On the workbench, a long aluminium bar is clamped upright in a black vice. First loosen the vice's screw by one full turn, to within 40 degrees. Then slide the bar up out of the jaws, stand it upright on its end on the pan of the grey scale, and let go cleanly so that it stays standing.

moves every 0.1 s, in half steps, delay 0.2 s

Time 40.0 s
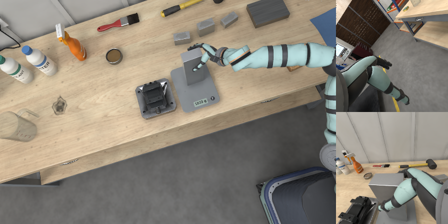C571 R493724369422560482485510598074t512499605i517590604m503582605e605694342 L535717198500600500596500527081t513510603i518411604m503410605e598670140

Ri501494501
R504498498i501495501
R504500498503502501500i501496500
R506490499i500496500
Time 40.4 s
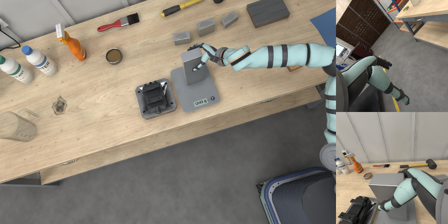C571 R493724369422560482485510598070t512499604i517585604m503579606e605694342 L535717198500600500596500527081t513510603i518411604m503410605e598670140

R512472503i500497500
R522456505
R530446507
R537440508i500499501
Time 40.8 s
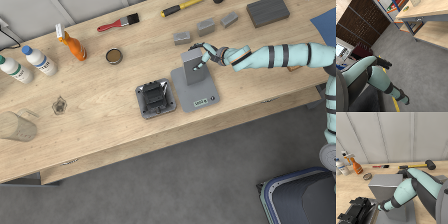C571 R494722369422560483486509599068t513499604i517581605m503579606e606693342 L534717198500600500596500527081t513510603i518411604m503410605e598670140

R543438510
R544444512
R539452512
R530464507
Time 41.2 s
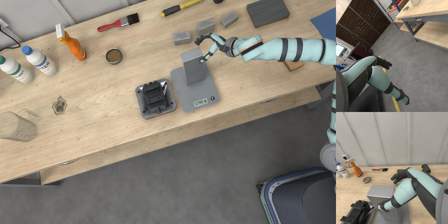C571 R501710372421560483486509599067t513499604i517580605m503579606e612690340 L535717198500600500596500527081t513510603i518411604m503410605e598670140

R521474503
R512484503
hold
R504496498
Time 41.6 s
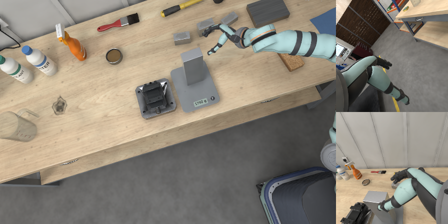C571 R508702374421560483486509599067t513499604i517579606m503579606e617689339 L535717198500600500596500527081t513510603i518411604m503410605e598670140

hold
hold
hold
hold
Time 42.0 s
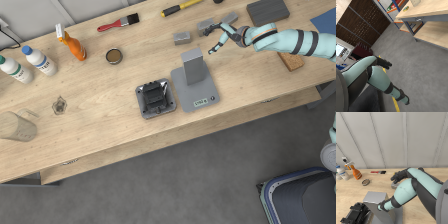C571 R508702374422560483486509599067t513499604i517579606m503579606e617689339 L534717198500600500596500527081t513510603i518411604m503410605e598670140

hold
hold
hold
hold
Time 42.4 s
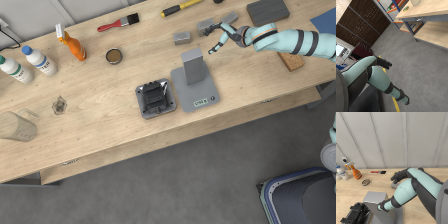C571 R508702374422560483486509599067t513499604i517579606m503579606e617689339 L535717198500600500596500527081t513510603i518411604m503410605e598670140

done
